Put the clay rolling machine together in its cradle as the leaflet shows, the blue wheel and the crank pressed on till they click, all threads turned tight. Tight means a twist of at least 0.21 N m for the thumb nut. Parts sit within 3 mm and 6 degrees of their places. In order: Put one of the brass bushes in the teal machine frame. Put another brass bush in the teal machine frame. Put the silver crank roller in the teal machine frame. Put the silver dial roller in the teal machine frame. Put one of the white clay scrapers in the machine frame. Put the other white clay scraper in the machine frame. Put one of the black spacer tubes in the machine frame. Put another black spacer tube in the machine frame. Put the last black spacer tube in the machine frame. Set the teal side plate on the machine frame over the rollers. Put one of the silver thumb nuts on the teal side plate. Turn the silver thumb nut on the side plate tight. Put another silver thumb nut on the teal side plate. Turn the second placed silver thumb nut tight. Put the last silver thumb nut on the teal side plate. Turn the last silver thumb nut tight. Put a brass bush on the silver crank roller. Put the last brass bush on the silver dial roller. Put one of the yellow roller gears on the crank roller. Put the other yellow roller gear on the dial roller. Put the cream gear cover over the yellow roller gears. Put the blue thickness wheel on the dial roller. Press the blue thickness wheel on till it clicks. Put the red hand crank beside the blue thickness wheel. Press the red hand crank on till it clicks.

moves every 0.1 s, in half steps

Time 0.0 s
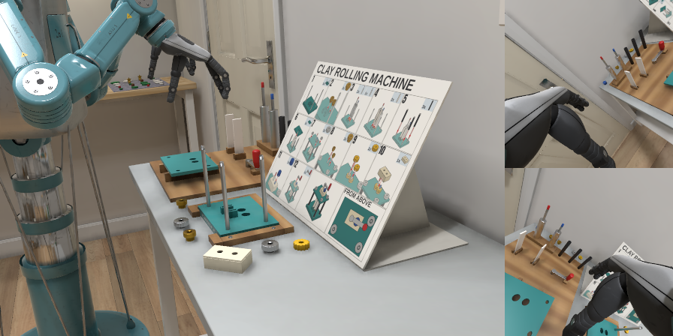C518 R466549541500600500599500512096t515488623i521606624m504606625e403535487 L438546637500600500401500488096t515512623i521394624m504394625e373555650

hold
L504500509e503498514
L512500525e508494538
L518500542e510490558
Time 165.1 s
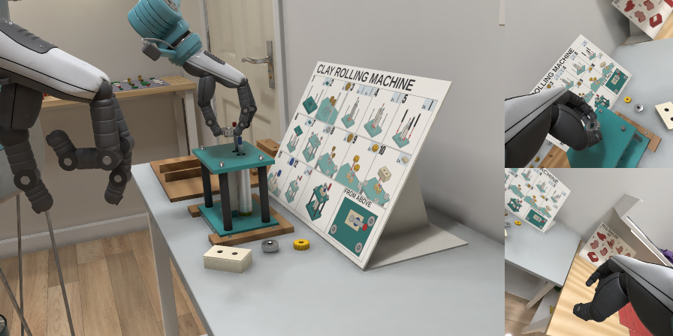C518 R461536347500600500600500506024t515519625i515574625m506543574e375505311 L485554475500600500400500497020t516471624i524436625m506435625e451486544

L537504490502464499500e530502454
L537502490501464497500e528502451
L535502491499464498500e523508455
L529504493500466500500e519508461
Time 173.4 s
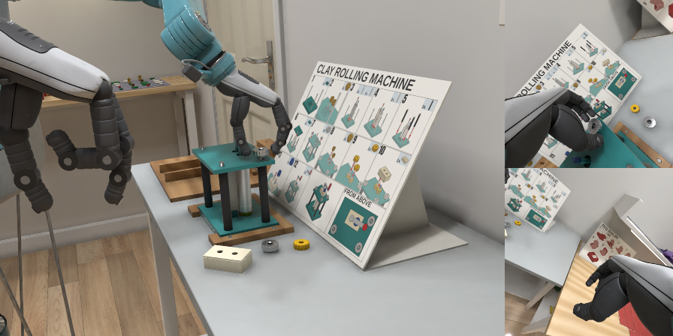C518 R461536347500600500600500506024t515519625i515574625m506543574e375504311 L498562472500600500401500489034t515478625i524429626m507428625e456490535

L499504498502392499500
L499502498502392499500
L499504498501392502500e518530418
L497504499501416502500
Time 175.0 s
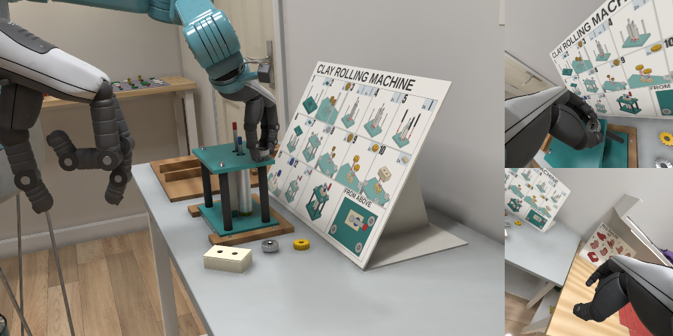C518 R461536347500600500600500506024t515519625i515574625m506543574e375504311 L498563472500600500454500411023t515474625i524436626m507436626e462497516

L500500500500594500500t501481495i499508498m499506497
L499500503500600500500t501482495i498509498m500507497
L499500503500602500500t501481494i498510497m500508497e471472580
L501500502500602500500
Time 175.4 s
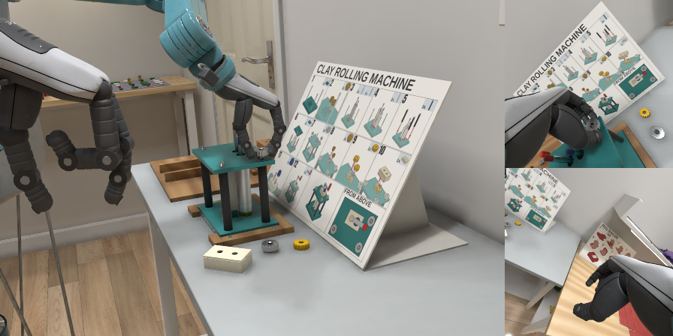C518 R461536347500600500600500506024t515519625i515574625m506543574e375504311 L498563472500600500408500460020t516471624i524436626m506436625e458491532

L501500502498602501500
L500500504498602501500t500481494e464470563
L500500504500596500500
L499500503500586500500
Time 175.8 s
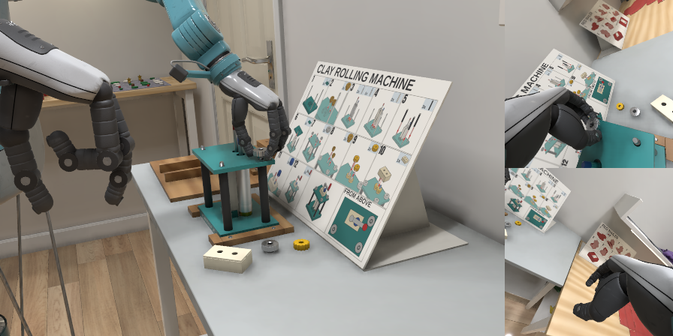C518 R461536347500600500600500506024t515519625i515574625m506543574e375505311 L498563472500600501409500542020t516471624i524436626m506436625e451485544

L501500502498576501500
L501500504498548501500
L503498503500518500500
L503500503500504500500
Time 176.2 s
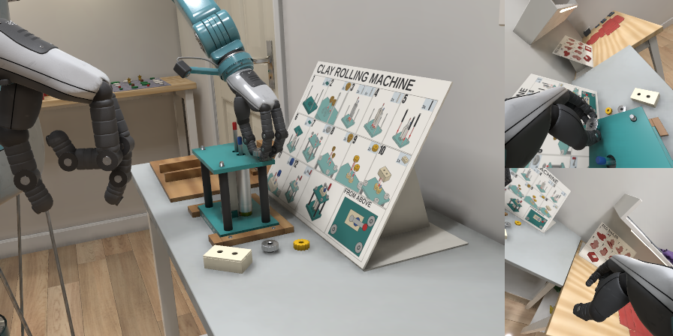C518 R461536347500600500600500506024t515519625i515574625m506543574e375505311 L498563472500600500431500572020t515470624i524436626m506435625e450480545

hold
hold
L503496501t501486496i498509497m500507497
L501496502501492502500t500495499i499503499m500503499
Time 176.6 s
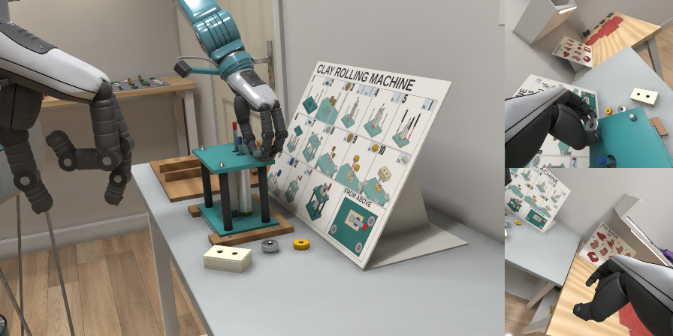C518 R461536347500600500600500506024t515519625i515574625m506543574e375505311 L498563472500600500431500572020t515471624i524436626m506435625e450480546

L501496502501464502500t500501500i500499500m500499500
L501496502500432500500t500501500i500499500m500499500
L501498502500410500500t500502500i500499500m500499500
L502498499500400500500t500502500i500498500m500498500e525532460
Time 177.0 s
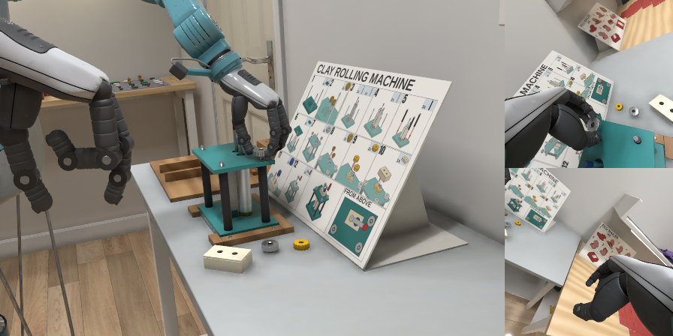C518 R461536347500600500600500506024t515519625i515574625m506543574e375505311 L498563473499600500404499528024t514473624i525433626m506433626e450486545

L502500499502394499500t500505500i500495500m500495500
L502500499501392497500t501505500i499495500m500496500e541522424
L499502498502392499500
L499502498500392500500i500499500
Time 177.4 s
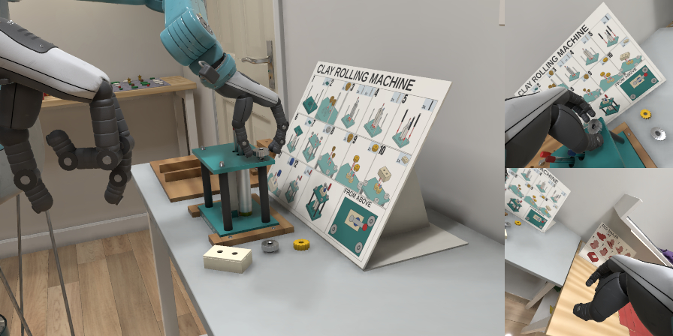C518 R461536347500600500600500506024t515519625i515574625m506543574e375505311 L498563472500600500413500451034t515477624i524428626m506429626e458492530

L499504498501392502500e525528415
L499504498501392502500
L497502499503416501500
L497502499503460501500
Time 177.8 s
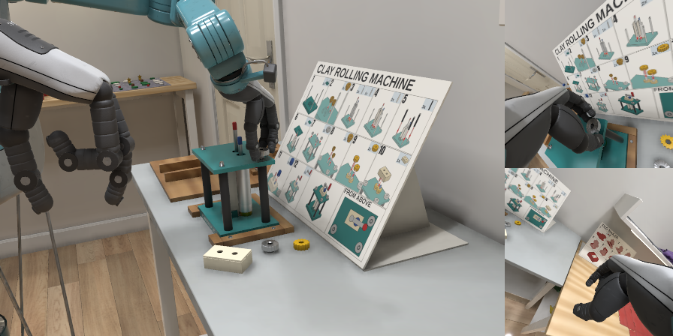C518 R461536347500600500600500506024t515519625i515574625m506543574e375505311 L498563472500600500463500407034t515478624i524428626m506429626e462498514

hold
hold
hold
hold
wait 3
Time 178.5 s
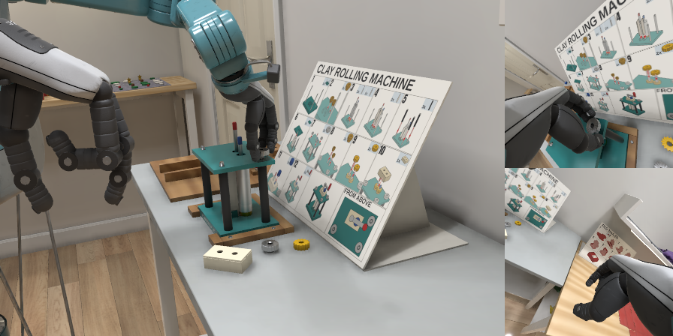C518 R461536347500600500600500506024t515519625i515574625m506543574e375505311 L498563472500600500464500407034t515478624i524428626m506429626e462498513

L499500498t500495500i499507499m500506499
hold
L499500498500502500500i500506500m500505500
L500500500500506500500t500496500i500504500m500504500
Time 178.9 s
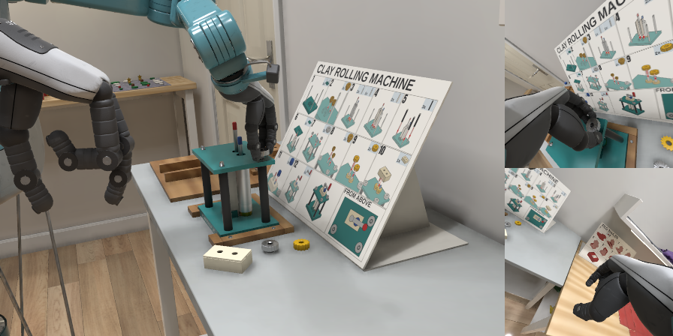C518 R461536347500600500600500506024t515519625i515574625m506543574e375505311 L498563472500600500463500407024t515473624i524434625m506434625e462499513

L500500500500512500500t500496500i500499500m500502500
L500500500500524500500t500498499i500502499
L500500500500556500500t501491497i499506498m500504498
L501500502498588501500t501486496i499509498m500507497e488472564
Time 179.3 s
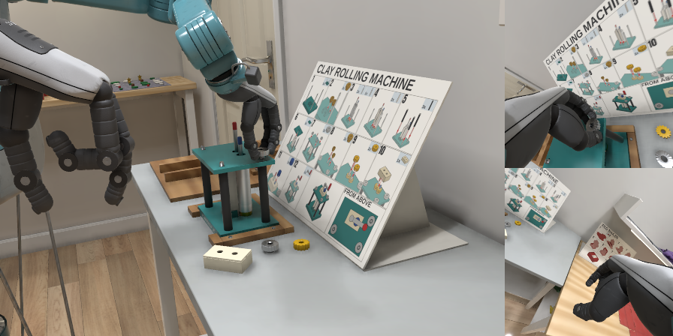C518 R461536347500600500600500506024t515519625i515574625m506543574e375505311 L498563472500600501436500423021t516471624i524436625m506436625e461497518

L501500502498602501500t500489497i499506499m500505498
L500500500500604500500t500488497i499506499m500505498e474468583
L500500500500604500500t500485496i499507498m500506498
L501500502498604501500t500484495i499508497m500507497
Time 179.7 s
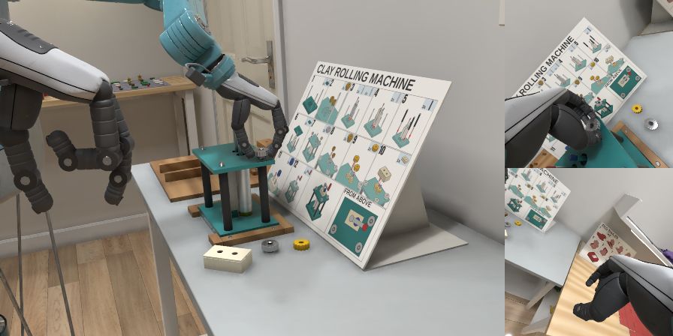C518 R461536347500600500600500506024t515519625i515574625m506543574e375505311 L498563472500600501400500490020t516471624i524436625m506436625e456491534

L499500503498604501500e461472571
L499500503498602501500
L501500502498590501500i498508498
L500500500498576501500e494464511
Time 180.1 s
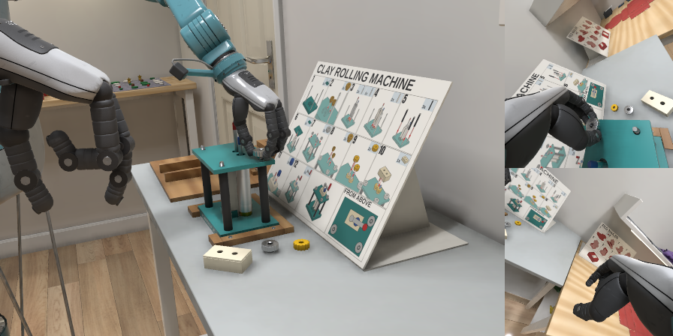C518 R461536347500600500600500506024t515519625i515574625m506543574e375504311 L498563472500600500418500558019t516470623i524436625m507436625e450485546

L498500501500568500500e510446488
L500500500500556500500
L503500501500546500500
L503500501500540500500e504504494
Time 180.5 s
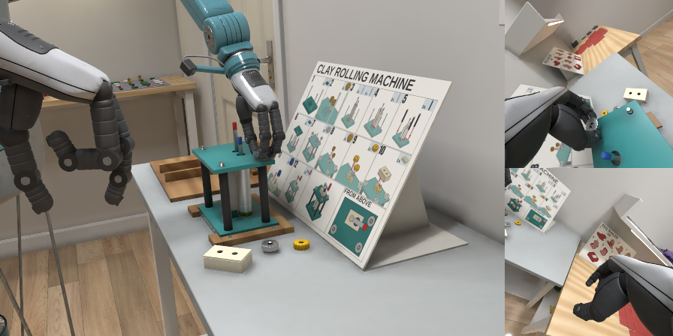C518 R461536347500600500600500506024t515519625i515574625m506543574e375505311 L498563472500600500447500585020t516470623i524436625m507436624e452475542

L503500501500540500500
L503500501500542500500e491554514
L503500501500556500500e495568504
L501500502500572500500
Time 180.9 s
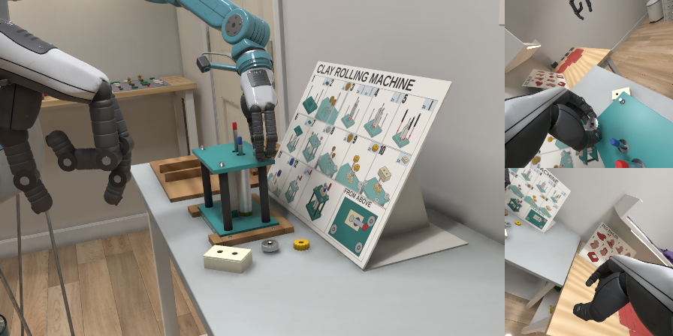C518 R461536347500600500600500506024t515519625i515574625m506543574e375505311 L498563472500600500482500598020t516470623i524436625m507436624e451486544

L501500502500586500500
L503500501500596500500
L503500501500602500500
L502500499500606500500
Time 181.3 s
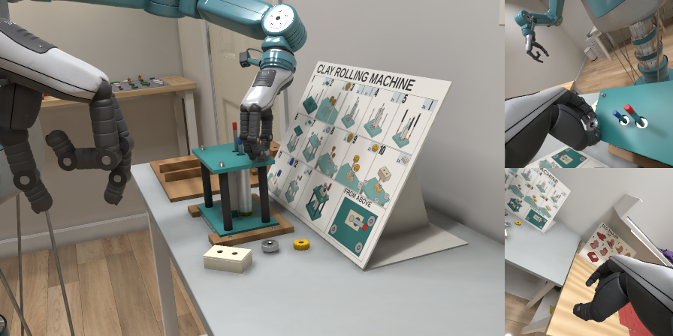C518 R461536347500600500600500506024t515519625i515574625m506543574e375505311 L498563472500600499542500591019t516470623i524435625m507436624e457494532

L502500499502606499500
L500500500502606499500e531500379
L500500500502590499500
L500498500503550501500
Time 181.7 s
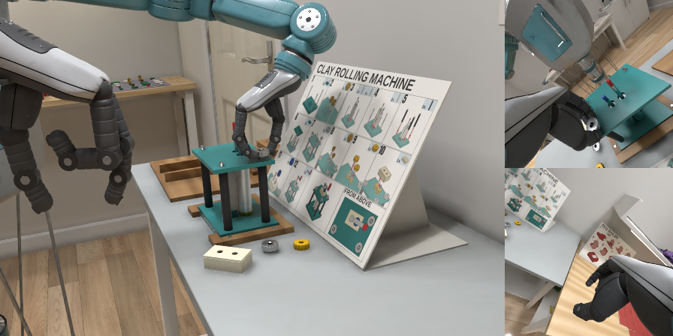C518 R461536347500600500600500506024t515519625i515574625m506543574e375504311 L498563472500600499594501535020t516470623i524435625m507436624e463496509

hold
Lt498486496
hold
hold
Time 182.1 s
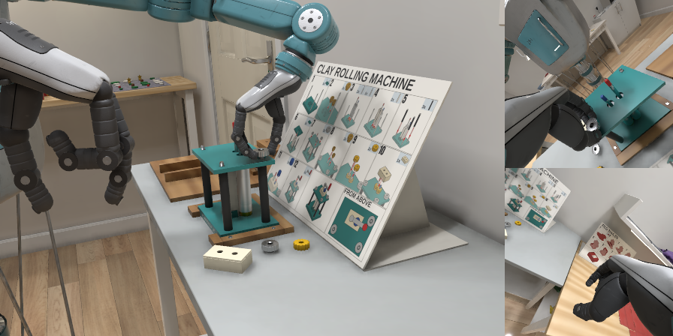C518 R461536347500600500600500506024t515519625i515574625m506543574e375504311 L498563472499600500595501532020t515471624i524436625m507436624e464496506

L500496500t499487497i499507498m499506498
L500494500500492500500t500495499i500503499m500503499
L501496502501456497500t501500500i500499500m501500500e497490555
L501498502501416497500t500501500i500499500m501499500
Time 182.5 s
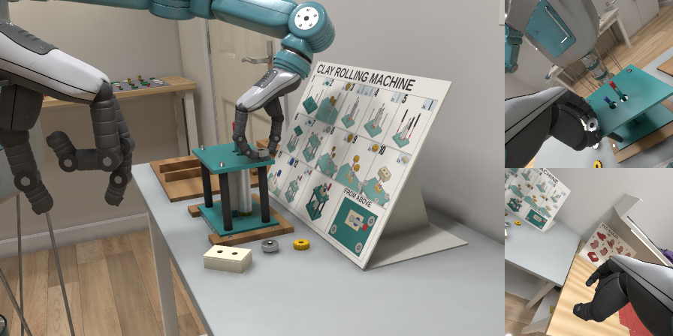C518 R461536347500600500600500506024t515519625i515574625m506543574e375505311 L498563472501600501585499552022t515472624i524434625m507434625e463495511

L501496502500396500500t500502500i499498500m500499500e474488615
L501498502498392501500t500502500i499498500m499499500
L500498500498392501500t500504500i500497500m499497499
L500500500498394501500t500503500i500497500m500497499e455476590
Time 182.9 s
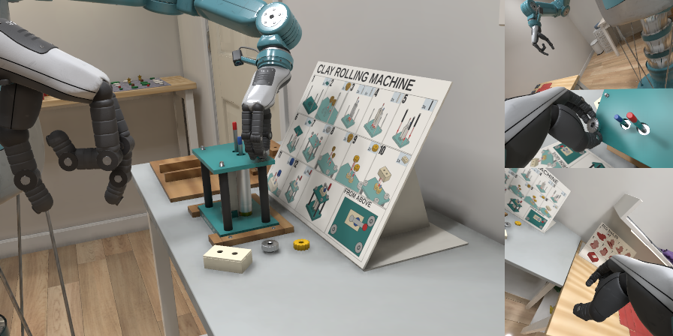C518 R461536347500600500600500506024t515519625i515574625m506543574e375505311 L498563472500600501522499597028t515475624i524431626m506431625e456493534

L498500501497406499500i500497500
L498500501499420498500t500501500
L498500501500428500500t500502500m500499501e488452524
L499500498498440501500
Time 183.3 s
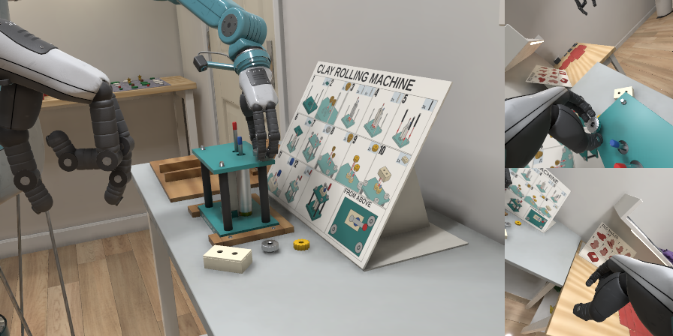C518 R461536347500600500600500506024t515519625i515574625m506543574e375505311 L498563473500600501470499595032t515476624i524429626m507429625e451484545

L499498498498452501500e504450494
L499500498498458501500
L498500501498460501500
L497502499501458502500
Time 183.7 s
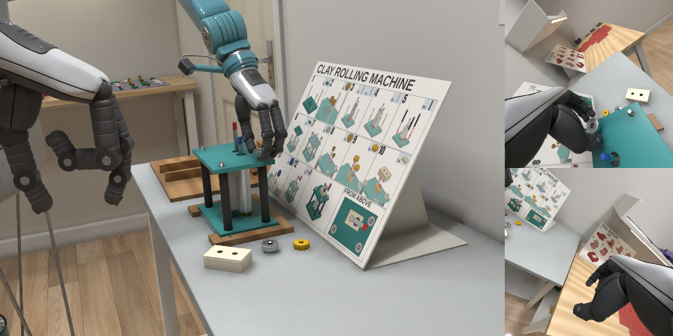C518 R461536347500600500600500506024t515519625i515574625m506543574e375504311 L498563472500600500438500578033t515477624i524429626m507429625e451477544

L500500500501444502500
L503500501500430500500e495538508
L503498501501420497500
L501498497501406497500e521528471
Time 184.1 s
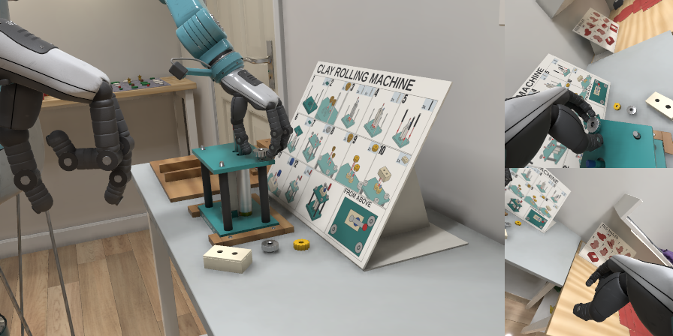C518 R461536347500600500600500506024t515519625i515574625m506543574e375505311 L498563473499600501406499535034t515477624i524429626m507429625e451484545

L501498497499396498500
L504500499499392498500
L502502499500392500500e539524418
L499502498501392502500
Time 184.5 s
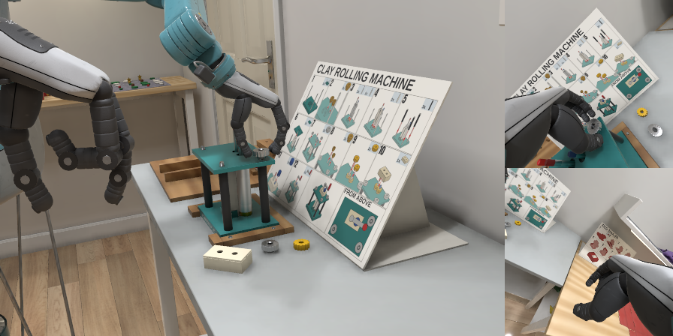C518 R461536347500600500600500506024t515519625i515574625m506543574e375505311 L498563472500600499406500467034t515477624i524429626m507429625e458490531

L499502498503392501500
L499504498503392501500e521530415
L499504498503404501500
L497502499500442500500
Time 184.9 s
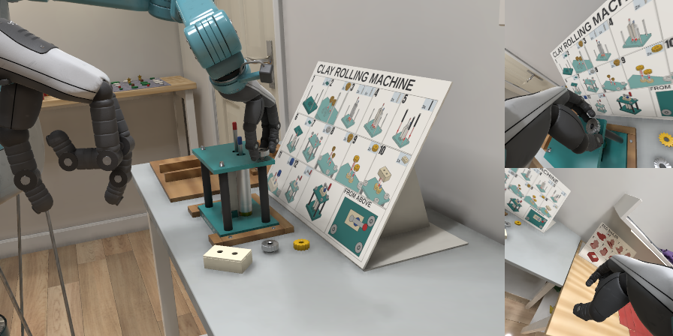C518 R461536347500600500600500506024t515519625i515574625m506543574e375505311 L498563472500600500461500408034t515477624i524429626m507429625e463496514

L498502501500480500500
hold
hold
Lt501497501i500504500m500504500
L500500500500502500500t501496501i500506500m500505500
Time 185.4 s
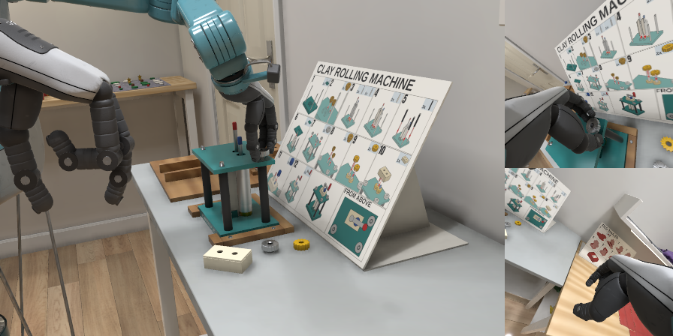C518 R461536347500600500600500506024t515519625i515574625m506543574e375505311 L498563472500600500464500407032t515477624i524430626m507430625e463497513

L500500500500504500500t500495500i500506500m500505500
L500500500500506500500t500494500i500506500m500505500
L500500500500512500500t500495500i500506500m500505500
L500500500500524500500t500499499i500502499m500501499
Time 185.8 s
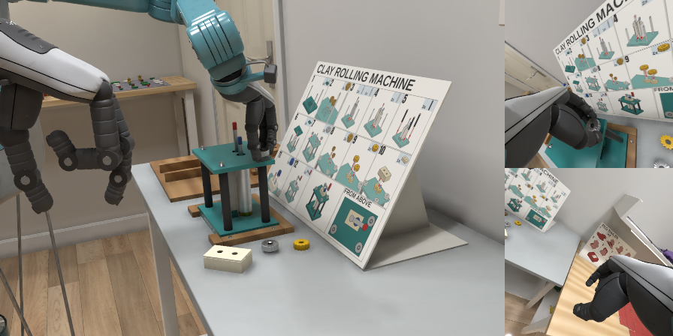C518 R461536347500600500600500506024t515519625i515574625m506543574e375505311 L498563472500600500459500409022t515473625i524436626m507435626e462496514

L500502500500556500500t500492497i499504498m500503498e495480538
L500502500500584500500t501485495i499507497m499506497
L498500501500598500500t501481494i499509497m499508497
L499500503498600501500t501482495e474474578
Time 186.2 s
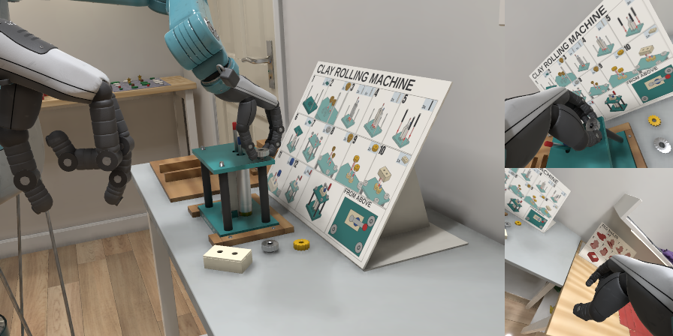C518 R461536347500600500600500506024t515519625i515574625m506543574e375505311 L498564472500600500423500436020t516471624i524436625m506436625e460492525

L501498502498602501500
L501498502500602500500e465472576
L501500502500600500500
L501500502498600501500
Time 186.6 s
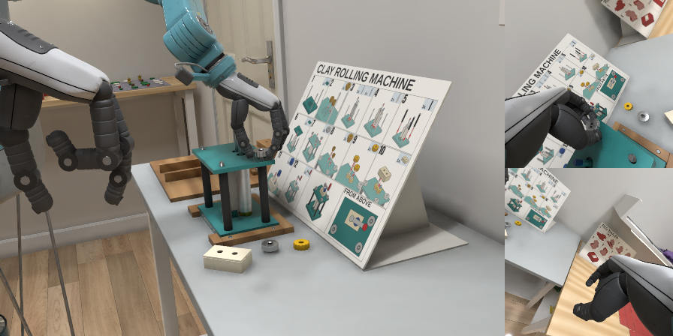C518 R461536347500600500600500506024t515519625i515574625m506543574e375505311 L498564472500600501401500516019t516470624i524436625m506436625e453486541

L501500502498594501500e476470537
L499500503498586501500
L501500502498562501500
L503498501498528501500
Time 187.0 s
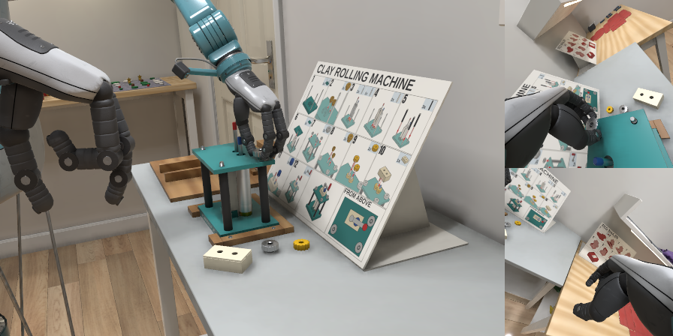C518 R461536347500600500600500506024t515519625i515574625m506543574e375504311 L498564472500600500429500570019t516470624i524436625m506436625e450480545

L502498499500506500500
Lt500485495i498510497
hold
hold
L501496502t500492498i499505499m500504499
